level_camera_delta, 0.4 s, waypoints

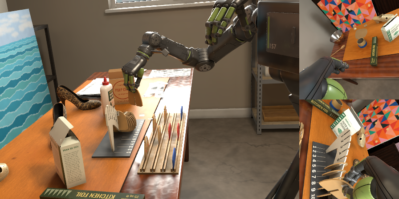R -101 411 1421, -15 98 11, -71 -2 -71, 0, tips 15 39 124, 24 53 125, 6 53 125, -10 41 57, -22 41 52. L 193 142 902, 0 100 0, 92 0 38, 96, tips 15 12 123, 21 -106 124, 4 -106 125, -13 -107 122, -28 -104 102. Base. Camera 625, -3 31 95, 100 8 0

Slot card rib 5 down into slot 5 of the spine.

R446457435497448503500t501509497i499495498m500495498r500501499l500501499 L500500500500500500500 B500500500
